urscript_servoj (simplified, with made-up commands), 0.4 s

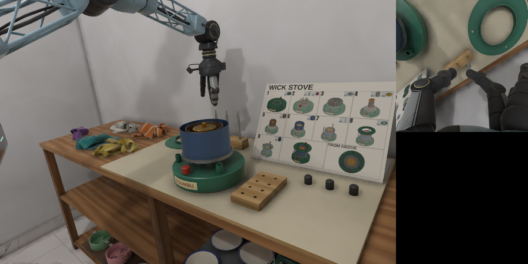R joints -20 60 -9 51 8 70 -52, 920 254 226, -1 -1 -100, 42 91 -1, 20, tips 0 -24 176, 30 124 157, 0 19 178, -30 125 157. Torso joints 597. Camera 294 -673 419, 47 83 -28, 85 -52 -12
servoj([-0.3567, 1.0511, -0.1615, 0.8937, 0.1395, 1.2170, -0.9071])
rq_move(221)
set_thumb([0.000, -0.024, 0.176])
set_index([0.030, 0.124, 0.157])
set_middle([0.000, 0.019, 0.178])
set_ring([-0.030, 0.125, 0.157])
set_torso([0.597])

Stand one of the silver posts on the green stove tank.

servoj([-0.3563, 1.1333, -0.1527, 0.7655, 0.1433, 1.2561, -0.8879])
rq_move(219)
set_thumb([0.000, -0.023, 0.176])
set_index([0.030, 0.125, 0.158])
set_middle([0.000, 0.021, 0.178])
